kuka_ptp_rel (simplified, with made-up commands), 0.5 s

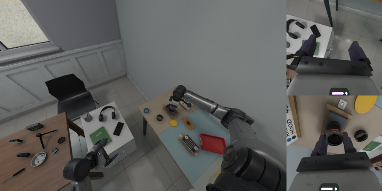R joints -5 60 -1 100 60 -89 167, 380 -532 100, 0 0 -100, -38 92 0, 46. L joints 11 2 -19 116 43 -97 122, 427 17 163, 13 -68 -72, -98 0 -18, 94. Torso joints 555. Base. Camera 217 -51 769, 48 -42 -77, -66 -75 0

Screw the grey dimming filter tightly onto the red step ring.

R: PTP_REL {A1 -0.23, A2 -0.24, A3 0.48, A4 -0.04, A5 -0.05, A6 -0.19, A7 2.14}
R: GRIP(60.7)
